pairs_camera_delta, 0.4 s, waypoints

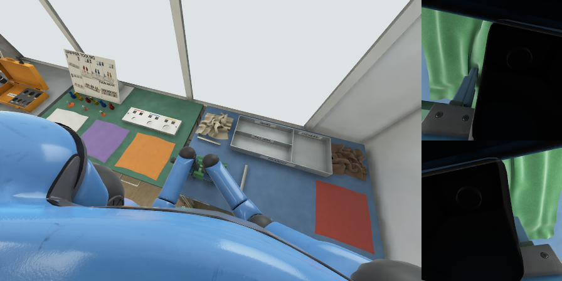R -1 209 898, 0 51 86, 32 -81 48, 48. L -104 178 917, 0 51 86, -32 81 -48, 49. Base. Camera 896, 0 -51 -86

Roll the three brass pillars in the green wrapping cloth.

R: position x=+0 y=-4 z=-9 rotation rx=+0.0 ry=-0.2 rz=-0.3 grip=-10 | L: position x=+0 y=-6 z=-8 rotation rx=+0.3 ry=-0.1 rz=-0.3 grip=-10 | base forward=+0 left=+0 turn_left=+0.0
